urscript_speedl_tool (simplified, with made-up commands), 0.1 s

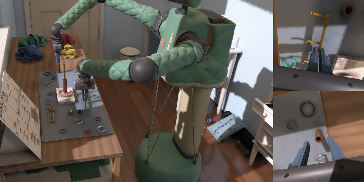R -474 865 1926, -1 100 0, -29 0 96, 44. L -233 931 1539, 0 100 0, -97 0 -24, 5. Base. Camera 973, 4 49 87, 100 -8 0

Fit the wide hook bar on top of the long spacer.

right: speedl(in_tool([0.000, 0.000, 0.000, 0.00, 0.00, 0.00]), a=5)
right: rq_move(153)
left: speedl(in_tool([-0.022, 0.008, -0.203, -0.01, 0.01, -0.09]), a=5)
left: rq_move(255)
set_base([0.000, 0.000, 0.00])
